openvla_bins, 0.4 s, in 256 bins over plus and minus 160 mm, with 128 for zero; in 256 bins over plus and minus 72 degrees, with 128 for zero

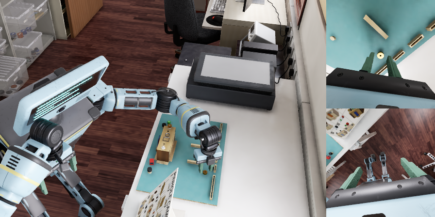R -338 229 1153, -1 76 65, -62 50 -61, 110. L 189 270 1568, -1 76 65, 96 -16 22, 36. Base. Camera 1257, 1 -76 -65

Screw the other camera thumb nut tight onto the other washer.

128 128 128 128 128 128 255 128 137 136 128 128 128 83 128 128 128
